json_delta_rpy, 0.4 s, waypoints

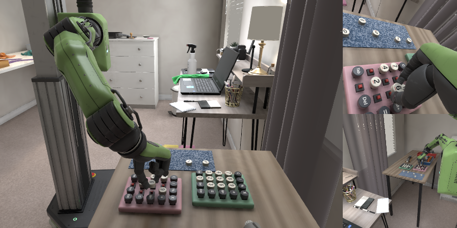R 324 -647 58, 0 1 -100, 77 64 1, 7, tips 15 32 124, 15 62 125, 7 45 63, -10 43 56. Base. Camera 336 -1141 434, 7 93 -37, 100 -7 1

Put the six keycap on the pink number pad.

{"arm": {"position": {"x": -0.1, "y": -0.1, "z": -21.0}, "rotation": {"roll": 0.1, "pitch": 0.0, "yaw": 0.0}, "grip": 0.00, "thumb": {"thumb_x": 1.0, "thumb_y": 10.7, "thumb_z": -3.1}, "index": {"index_x": 2.0, "index_y": -9.8, "index_z": -3.1}, "middle": {"middle_x": 0.0, "middle_y": 0.0, "middle_z": -0.1}, "ring": {"ring_x": 0.0, "ring_y": -0.9, "ring_z": 0.6}}}
